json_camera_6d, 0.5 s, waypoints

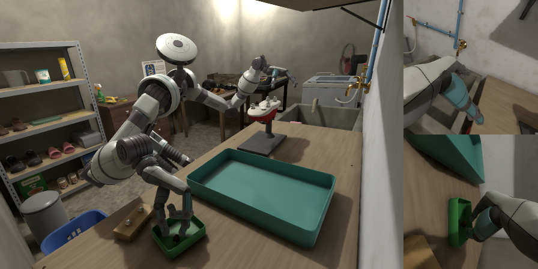R -74 247 544, 4 94 -35, 99 -9 -13, 10, tips 21 36 153, 23 80 155, 9 54 93. L 533 -323 1339, 6 90 -43, -99 10 6, 119, tips 21 13 152, 30 -130 154, 6 -130 154. Camera 467, -8 -92 -37
{"right": {"position": [-0.074, 0.247, 0.544], "rotation": [0.155, 0.341, 0.927, 0.987, -0.091, -0.131], "gripper": 0.010, "thumb": [0.021, 0.036, 0.153], "index": [0.023, 0.080, 0.155], "middle": [0.009, 0.054, 0.093]}, "left": {"position": [0.533, -0.323, 1.339], "rotation": [-0.100, -0.421, -0.902, -0.993, 0.100, 0.063], "gripper": 0.119, "thumb": [0.021, 0.013, 0.152], "index": [0.030, -0.130, 0.154], "middle": [0.006, -0.130, 0.154]}}

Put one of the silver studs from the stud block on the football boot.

{"right": {"position": [-0.104, 0.197, 0.541], "rotation": [0.420, 0.117, 0.900, 0.908, -0.057, -0.416], "gripper": 0.012, "thumb": [0.021, 0.036, 0.153], "index": [0.023, 0.081, 0.155], "middle": [0.009, 0.054, 0.093]}, "left": {"position": [0.533, -0.323, 1.339], "rotation": [-0.100, -0.421, -0.902, -0.993, 0.100, 0.064], "gripper": 0.119, "thumb": [0.021, 0.013, 0.152], "index": [0.030, -0.130, 0.154], "middle": [0.006, -0.130, 0.154]}}
